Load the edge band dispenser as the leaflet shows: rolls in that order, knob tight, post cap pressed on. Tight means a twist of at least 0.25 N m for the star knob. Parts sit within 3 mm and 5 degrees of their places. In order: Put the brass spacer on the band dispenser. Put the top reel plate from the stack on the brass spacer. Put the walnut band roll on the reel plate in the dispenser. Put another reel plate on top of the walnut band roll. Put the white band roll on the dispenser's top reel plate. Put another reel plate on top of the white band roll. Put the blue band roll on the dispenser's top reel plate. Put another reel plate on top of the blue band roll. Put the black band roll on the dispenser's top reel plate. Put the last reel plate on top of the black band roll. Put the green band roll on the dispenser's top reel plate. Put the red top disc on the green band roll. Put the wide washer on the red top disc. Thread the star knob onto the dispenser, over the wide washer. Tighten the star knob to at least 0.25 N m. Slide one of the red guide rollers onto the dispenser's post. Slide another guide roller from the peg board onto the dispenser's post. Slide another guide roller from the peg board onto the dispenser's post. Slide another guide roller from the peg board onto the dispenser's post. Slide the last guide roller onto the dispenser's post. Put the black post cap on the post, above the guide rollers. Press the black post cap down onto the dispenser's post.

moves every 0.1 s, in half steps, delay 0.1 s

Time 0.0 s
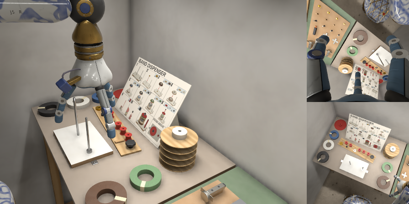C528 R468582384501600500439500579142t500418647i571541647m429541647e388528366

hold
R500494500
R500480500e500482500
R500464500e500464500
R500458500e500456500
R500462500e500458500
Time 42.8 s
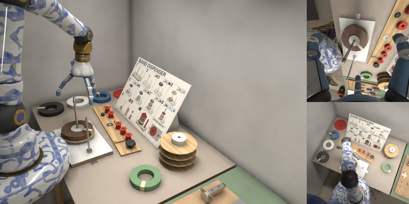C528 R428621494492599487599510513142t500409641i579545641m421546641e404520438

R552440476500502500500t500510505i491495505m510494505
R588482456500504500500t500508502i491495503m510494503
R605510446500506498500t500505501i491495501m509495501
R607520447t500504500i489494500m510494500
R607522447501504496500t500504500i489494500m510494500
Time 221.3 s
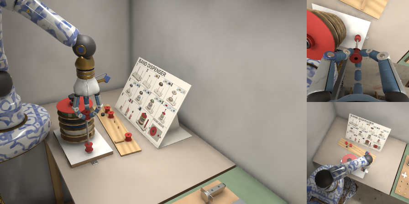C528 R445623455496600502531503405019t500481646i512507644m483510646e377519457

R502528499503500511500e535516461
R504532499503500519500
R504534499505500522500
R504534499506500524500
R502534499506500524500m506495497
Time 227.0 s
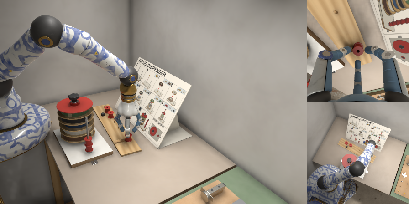C528 R479658481499600500588500453038t500472646i524514646m477513646e421548448

R500522500t500504500i497498500m504498500
R500510500500498498500t500504500i497498500
Rt500505500i496498500m504497500
R500500500t500505500i496498500m504498500
R500500500t500504500i496498500m504498500
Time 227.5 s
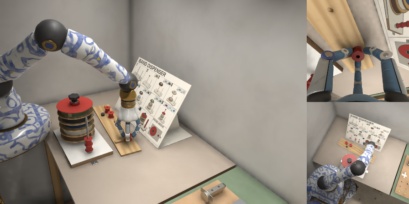C528 R479663481500600500588500453030t500477646i520512646m480511646e423550448

Rt500505500i496498500m504498500
Rt500505500i496498500m504497500
Rt500505500i496498500m504497500
Rt500501499i498499499m502499499
Rt500504498i494496497m506496497
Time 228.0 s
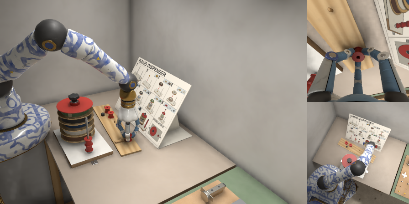C528 R479663481500600500588500453020t500482647i516510647m485509647e423550448

Rt500507496i490494495m510494494
R500498500t500509496i489494494m511493494
R500484500m511494494
R498466500i490495495
R493448496
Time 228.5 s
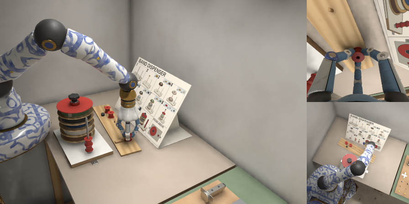C528 R479662481500600500588500453018t500483646i515509646m485508646e423550448

R485436488e466466487
R467428475500498502500e447456480
R450424460500496502500e431446480
R441422456500494502500e420440483
R441422456500494502500e416442489
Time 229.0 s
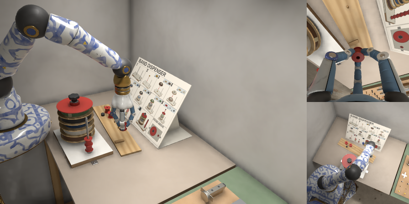C528 R473645476501600500589499455018t500483646i515509646m485508646e410538445

R441424456501496502500
R439424455501496502500
R439424455500494502500
R441426456499494504500
R444436459501496504500
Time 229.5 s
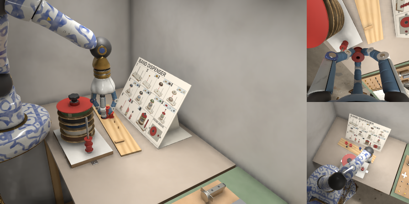C528 R457624464502600500591498460018t500483646i515509646m485508646e385523447

R448446462
R458460471501498502500
R472474480
R486486488500498502500
hold
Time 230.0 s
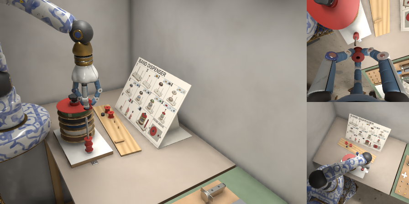C528 R445611455501600500593499462018t500483646i515509646m485508646e369517461

hold
R500500500
R500502500
R498514501
R495528503498500501500
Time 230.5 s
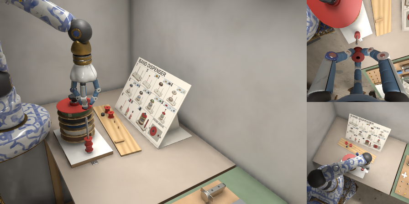C528 R444610454500600500593500463018t500483646i515509646m485508646e369517462

R495538505e511504474
R497540505e511506472
R497532503e510504478
R497524503
R500522502
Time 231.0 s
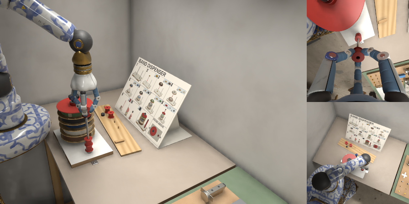C528 R443619455499600499593500463018t500483646i515509646m485508646e372518456

R500522500
R500530498
R500538500
R500548500
R500558500498500500500
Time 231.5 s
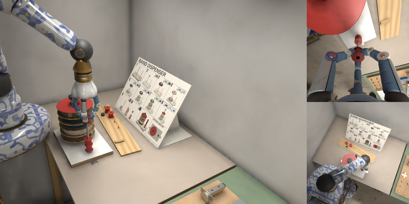C528 R443627456499600499593500463018t500483646i515509646m485508646e376520451

R500560498
R500556500
R500544500
R500530500t500506497i493497497m508495496
Rt500502499i498499499m503498499
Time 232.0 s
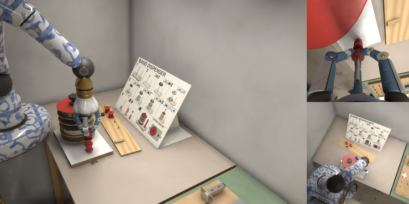C528 R443642456499600498593500463018t500483646i515508646m485508646e385524443

Rt500499500i501500500m499500500
R500496500t500499500i501501500m499501500
Rt500498500i501501500m498501500
R500496498t500498500i502501500
Rt500494500i505503500m495503500
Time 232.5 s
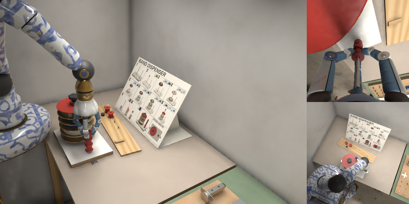C528 R443644456499600498593500462022t500481646i517509646m484509647e386525443

R500498500t500490500i509505500m491505500
hold
hold
hold
R500482500m499501500e488496499
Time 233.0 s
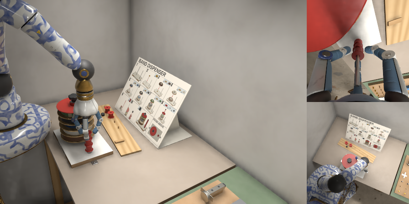C528 R443643456499600498593500462042t500471646i525514646m475514647e386524443

R500462500
R500440500
R500420502
R501402502
R501398511502498500500
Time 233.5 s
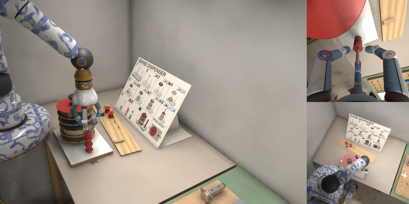C528 R443631455500600498593499463044t500470646i526515646m474515647e378520449

R510428550501488502500
R518464589501480502500e510502502
R524492607501476502500
R524506607501476502500
R523514603502476500500
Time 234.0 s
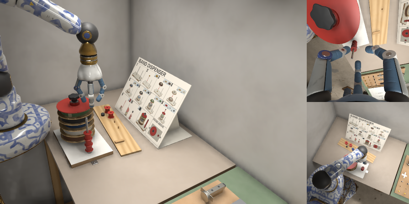C528 R446615472499600498597500474044t500470646i526515646m474515647e374518457

R524522601502476500500
R521534596502476500500
R518546591502478499500
R512560584502478499500
R507570578502478499500
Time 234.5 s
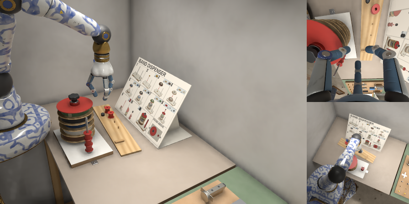C528 R452623498498600499600502496044t500470646i526515646m474515647e394525454

R505582578503478497500e576546524
R502590579503476497500
R501584575502478499500
R501572566502482499500
R502554550503486497500
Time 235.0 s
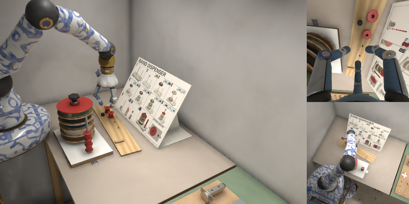C528 R452645520498600499599502517044t500470646i526515646m474515647e415538463

R502536532503490497500
R500520515
hold
hold
R500498498500500500500
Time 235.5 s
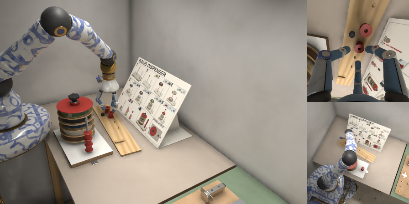C528 R452654528500600500597500524044t500470646i526515646m474515647e421544469

hold
hold
R502512500t500502500i498499500m502499500
R503526503t500503499i496498499m504498499
R503536503t500501500i498500500m501499500
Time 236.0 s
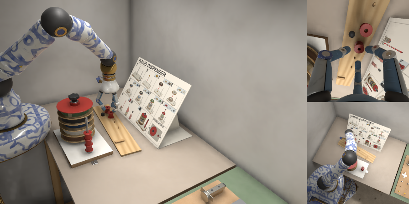C528 R453655528500600500597500524042t500471646i526514646m475515647e421544469

R501536502t500502499i497499499m503498499e519522507
R502530500t500505499i494497498m507496498
R500522500t500504501i497498501m504498501
Rm503498501
R500502502t500503501i499499501m502499501
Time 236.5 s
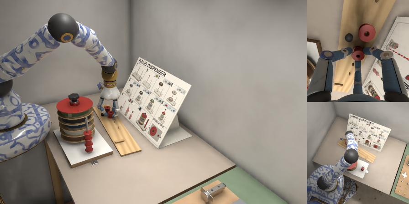C528 R453663528499600500597501524031t500476647i521512646m481511647e425549471

R500500500t500505500i496498500m504497500
Rt500506500i496497500m504497500
Rt500505500i496498500m504497500
Rt500505500i496498500m504498500
Rt500501500i499500500m502499500
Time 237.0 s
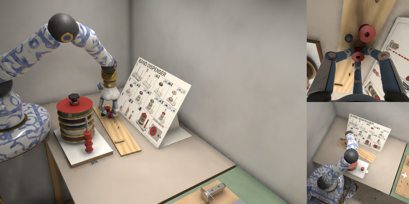C528 R453663528500600500597500524021t500482647i517510647m485509647e425549471

Rt500504498i496497498m505498498
Rt500507496i491495495m509495495
Rt500509495i488493493m512493493
R500496500i489493494
R500482500m510493494
R500466498i490494495
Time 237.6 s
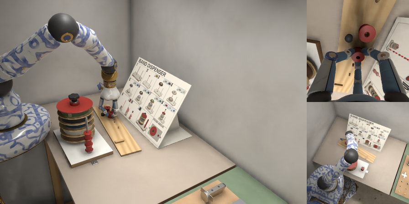C528 R453663528500600500597500524018t500483646i516509646m486508646e425549471

R499448489t500508497
R498434477
R497424454500498500500e458458454
R498420435e451458442
R499418425500498502500
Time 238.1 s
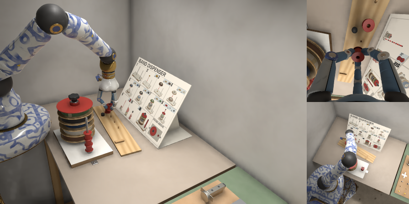C528 R453648523500600500597500525018t500483646i516509646m486508646e417540464

R499420425499496504500
R499424425
R497428425
R494436420498498501500e434470467
R491444413e436476469
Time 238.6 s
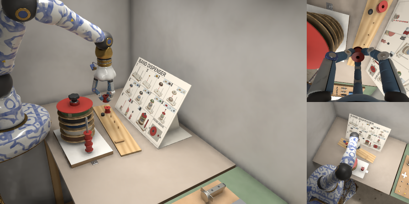C528 R453627503500600500596500527018t500483646i516509646m486508646e400529452

R489454406500498502500
R484462403
R479470398500498502500
R478474393500496502500e437488482
R479478398e448494478
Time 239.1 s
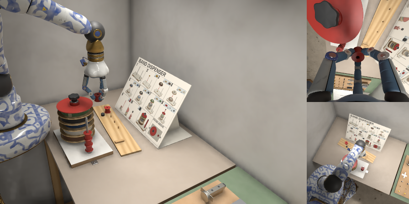C528 R449615478500600500596500529018t500483646i516509646m486508646e380522446

R482480409e457496481
R486486432
R489490454500498502500
R496496476
R500498492498500500500
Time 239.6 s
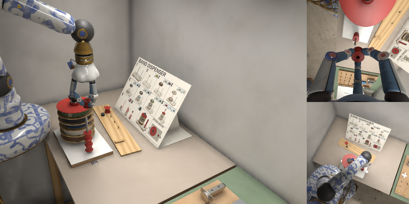C528 R445610456500600501595500531018t500483646i516509646m486508646e370521441

hold
hold
R498514500500500502500
R496530501
R495538503500500502500
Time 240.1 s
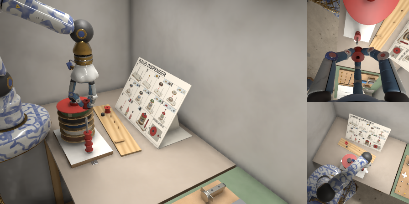C528 R445611455499600500595501531018t500483646i516509646m486508646e370521441

R494540500500500502500
R496534501500500502500
R498526500
R498520500
R500520500
